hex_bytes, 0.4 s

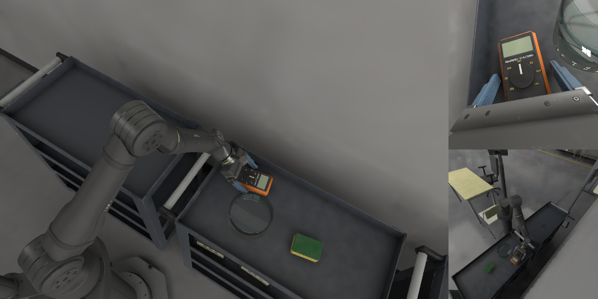R 160 1080 534, 66 70 -26, -37 0 -93, 102. Camera 1102, 5 85 52, 100 -6 0

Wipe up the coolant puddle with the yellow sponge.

8ED806684800800800133
